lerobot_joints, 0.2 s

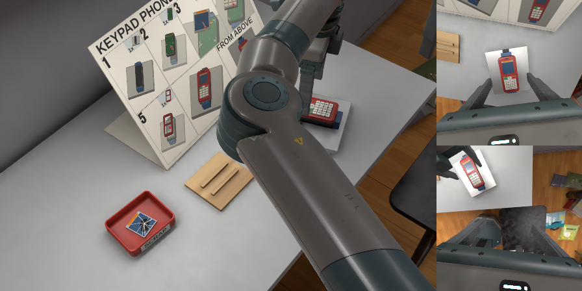R joints 119 53 -98 112 -69 97 -121, 521 -294 1040, 0 0 -100, 0 -100 0, 128. L joints 98 -2 -97 63 100 -87 97, 674 -101 895, 0 0 -100, 54 -84 0, 99. Torso joints 600. Camera 155 477 1673, 52 -34 -78, -59 -80 -5
{"right_j1.pos": 118.6, "right_j2.pos": 53.1, "right_j3.pos": -98.0, "right_j4.pos": 112.3, "right_j5.pos": -68.6, "right_j6.pos": 97.3, "right_j7.pos": -120.6, "right_grip.pos": 100, "left_j1.pos": 97.7, "left_j2.pos": -2.4, "left_j3.pos": -97.0, "left_j4.pos": 62.7, "left_j5.pos": 99.9, "left_j6.pos": -86.9, "left_j7.pos": 97.2, "left_grip.pos": 78, "t1.pos": 600.2}

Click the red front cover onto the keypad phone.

{"right_j1.pos": 118.6, "right_j2.pos": 53.1, "right_j3.pos": -98.0, "right_j4.pos": 112.3, "right_j5.pos": -68.6, "right_j6.pos": 97.3, "right_j7.pos": -120.6, "right_grip.pos": 100, "left_j1.pos": 100.1, "left_j2.pos": -2.6, "left_j3.pos": -95.4, "left_j4.pos": 61.7, "left_j5.pos": 101.4, "left_j6.pos": -89.6, "left_j7.pos": 96.6, "left_grip.pos": 78, "t1.pos": 600.1}
